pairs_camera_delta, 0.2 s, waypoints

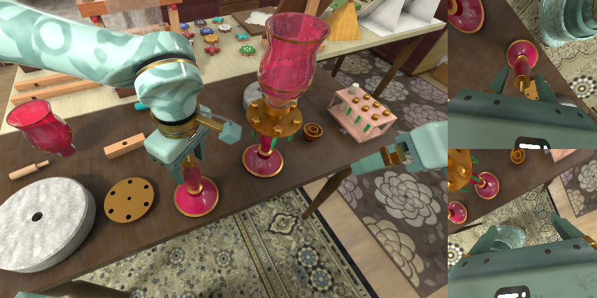R 272 23 345, -5 30 95, 99 -11 9, 110. L -68 33 426, 0 60 80, -54 68 -50, 56. Base. Camera 507, 0 -60 -80

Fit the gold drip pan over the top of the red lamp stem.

R: position x=+0 y=+0 z=+1 rotation rx=-0.1 ry=+0.0 rz=+0.0 | L: position x=+0 y=-17 z=-21 rotation rx=+0.1 ry=+0.0 rz=+0.0
